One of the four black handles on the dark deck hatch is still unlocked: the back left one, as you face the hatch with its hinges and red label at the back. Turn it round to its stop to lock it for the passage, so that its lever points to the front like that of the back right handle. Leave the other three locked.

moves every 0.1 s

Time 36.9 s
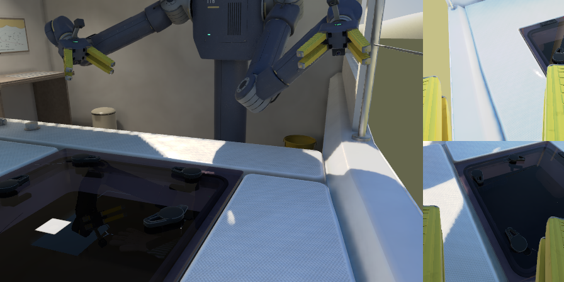C518 R404538526559551438426505433111e361530646 L566521452463539416411510544110e533556534

L500500500500500500460
L494503496501500500460
L485507489503500500460
L474512482505500499500
L466516477506500499460
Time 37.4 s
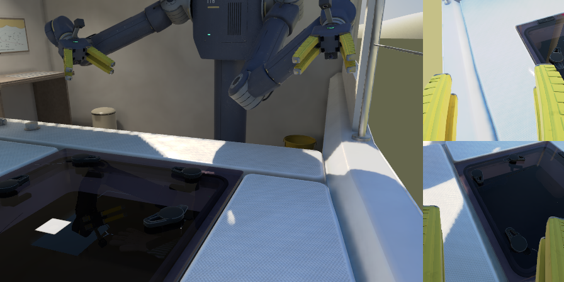C518 R404538526559551438426504433111e361530646 L558525446462544418411508545085e528553535

L463519476506500499468
L461521477505499499500e480496511
L461522479505498499500e494509513
L461523480504498500500e503515513
L461524481504499500500e506516512
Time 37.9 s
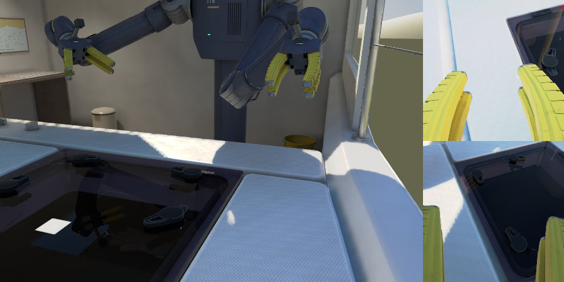C518 R404538526559551438426505433111e361530646 L539536435464552422411505545060e520553540

L461525483503499500500e508516511
L460526485503498500500e506514511
L460527487502498500500e504512511
L461528490501498500500e506512510
L461530492501498500505e504511510
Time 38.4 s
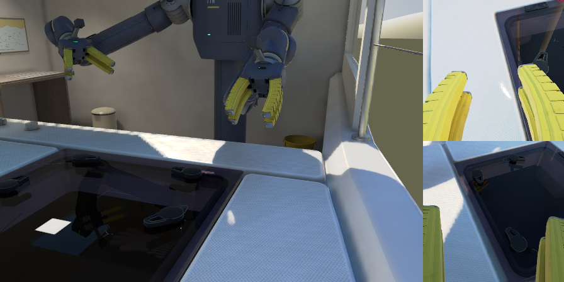C518 R404538526559551438426505433111e361530646 L515551427467557424409503542060e523560545

L461530493501499500500e506510508
L460531495501499501500e504508508
L462531496500498501500e503507508
L461531498e498505508
L461533499500499502500e498504507
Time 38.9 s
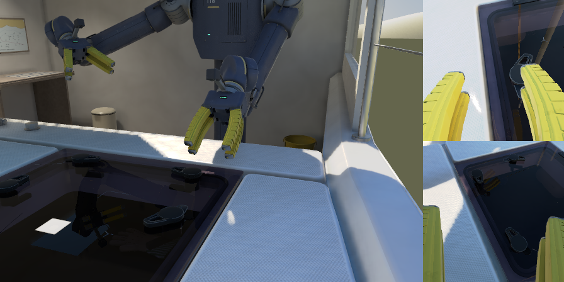C518 R404538526559551438426505433111e361530646 L496566424469557424408503540066e524564549

L461532500e501504505
L467528501499499502500e502503503
L475522501e501502502
L485513501e502502501
L494505501
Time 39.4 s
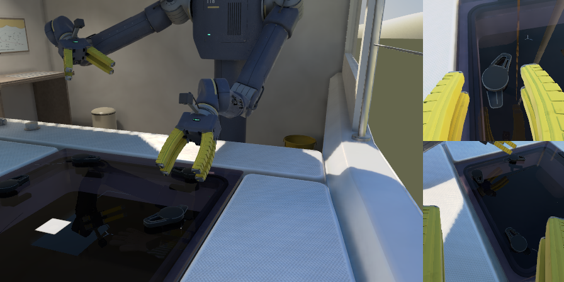C518 R404538526559551438426505433111e361530646 L480579424469556423408500538066e524564550

hold
hold
hold
Le505502498
Le511503496
Le515504494
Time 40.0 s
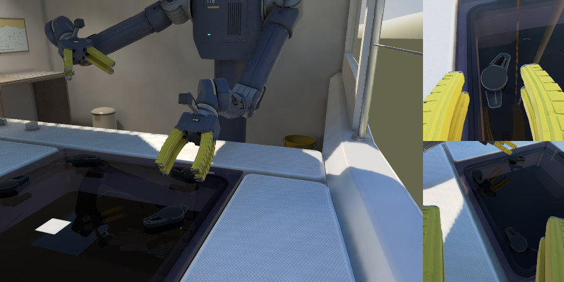C518 R404538526559551438426505433111e361530646 L480579425468556423408500538066e527565549

L500501498e515502492
L495505489e507494487
L488509479500501500500
L485513472501502500500
L484515470e489468472
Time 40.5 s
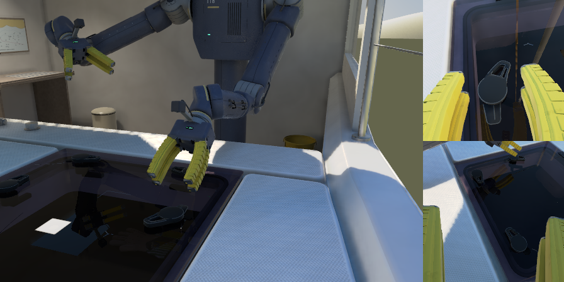C518 R404538526559551438426505433111e361530646 L475583417468557424408500539066e529559540

L485516472500502500500e489465472
L486517477500502500500
L490517482501502500500
L493516487
L497514492
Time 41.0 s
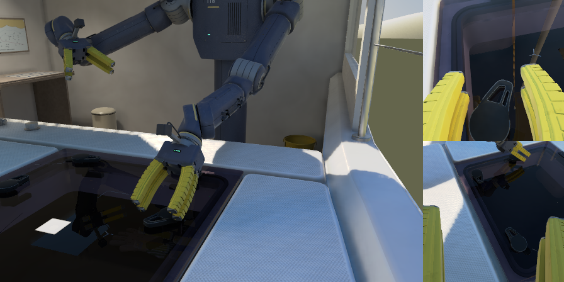C518 R404538526559551438426504433111e361530646 L469592405465557426409500542066e525540525

L497511497
L492506503500501500500
L487502506500502500500
L485501508500502500500
L484499509500502500500e489501507
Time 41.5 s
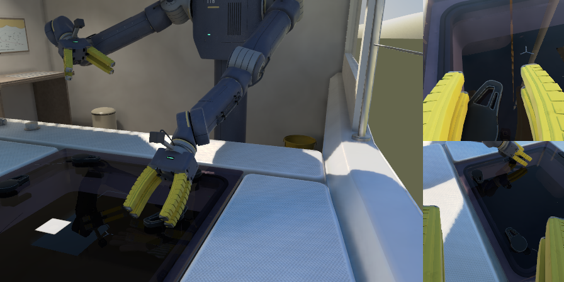C518 R404538526559551438426505433111e361530646 L465596406464557426410500544067e524533522

L481500511501503500500
L478501513501503500500
R500500500 L480502513501502500500
L480502513501502501500
L483502515501502501500
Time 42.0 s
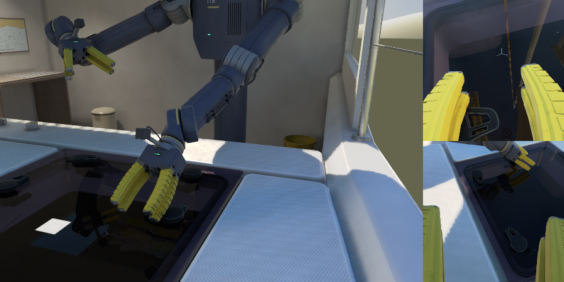C518 R405538526559551438426504433111e361530646 L457595411461557428412501548066e519533524

R500500500 L483502517501502501500
R499500501 L493501517
L501501518
R500500500 L505501520501499500500e498534530
L507501519501498500500e503531526
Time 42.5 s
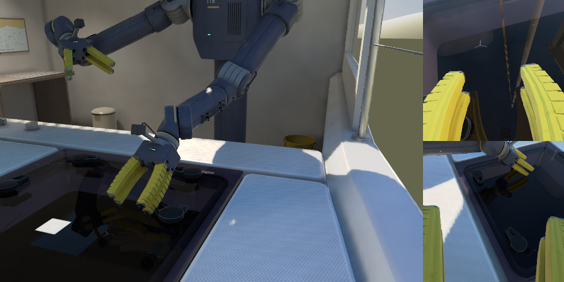C518 R404538526560551438426505433111e361530646 L453595420459558429413500550065e515547538

L510501517500497501500e507528522
L512501515500497501500e511526519
L514501511500497500500e512521514
L514501508e511517511
L513501507e509514509
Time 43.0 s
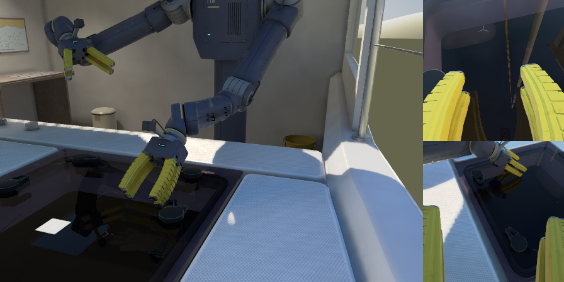C518 R404538526560551438426505433111e361530646 L458595427461557428412500547065e520559547

L514501505500499500500e508512508
L515501503e508510506
L515502502
L516502501
L516502499
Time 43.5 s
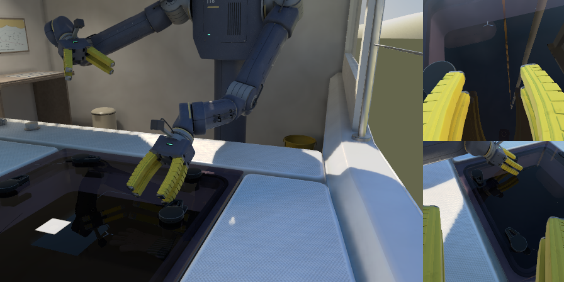C518 R404538526560551438426505433111e361530646 L461595429460557428412499548065e524563549

L512501497
R500500500 L512502497
L514502496
L515502496
L516502496
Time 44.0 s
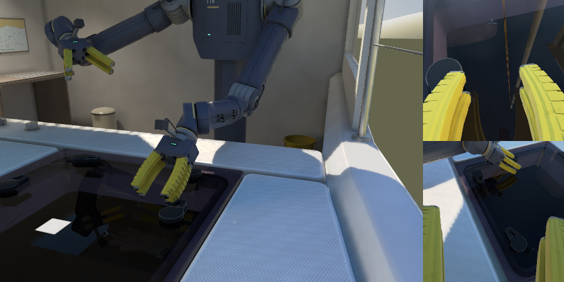C518 R404538526559551438426505433111e361530646 L464595429460557428412499548063e525564549

L516502495
R500500500
hold
L514502496
hold
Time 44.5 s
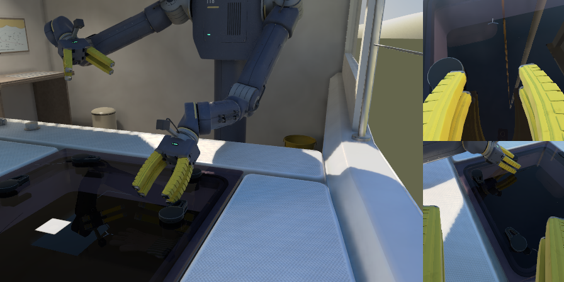C518 R404538526560551438426505433111e361530646 L464595428460557428412498548062e526564549

L513502496
L504502499
L496500502
R501500500 L493493505
L493482508500499499540e496501504
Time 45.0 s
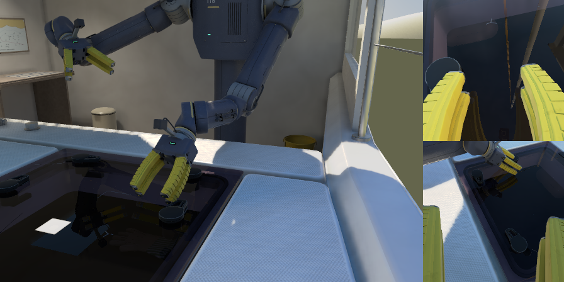C518 R405538526560551438426505433111e361530646 L463595429461557428412499547065e524564550

R500500500 L499470510500499499540e501504505
L507462512500499500540
L514458514500500500540
R500500500 L519458515500500500539
L519464513
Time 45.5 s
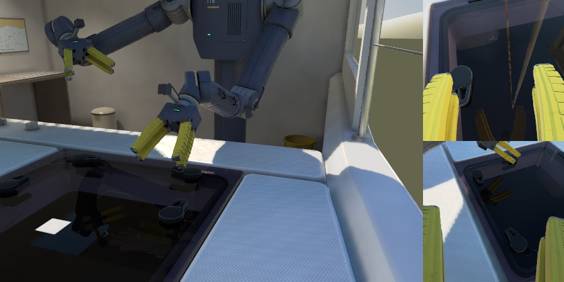C518 R404538526559551438426505433111e361530646 L467574437462557427411500546096e526567553

R500500501 L515474511
L509486506
L503495502
hold
hold
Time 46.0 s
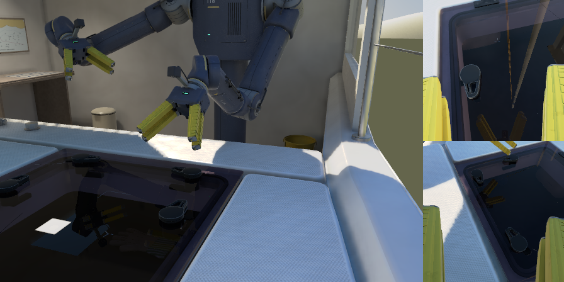C518 R404538526559551438426505433111e361530646 L471566440462557427411500546110e528569554

hold
hold
hold
hold
hold
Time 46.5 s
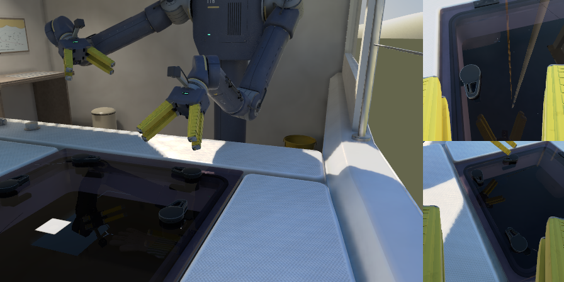C518 R404538526559551438426505433111e361530646 L471566440462557427411500546110e528569554

hold
hold
hold
hold
hold
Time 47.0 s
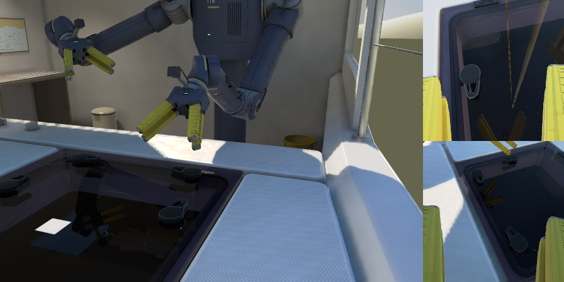C518 R404538526559551438426505433111e361530646 L471566440462557427411500546110e528569554

done
